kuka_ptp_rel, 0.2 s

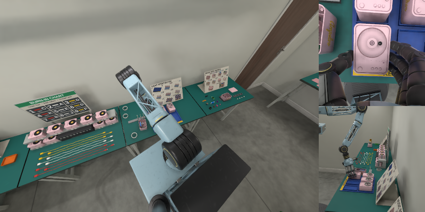R joints -3 76 -19 132 165 52 -63, 481 -141 853, 38 -9 -92, -22 -97 1, 76, tips 0 -52 176, 30 48 178, 0 48 178, -30 48 178. Torso joints 794. Camera 1 161 1937, 49 -34 -80, -57 -82 0

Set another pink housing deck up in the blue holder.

PTP_REL {A1 -0.52, A2 0.69, A3 -0.25, A4 -0.44, A5 0.03, A6 0.19, A7 0.66}
GRIP(61.1)
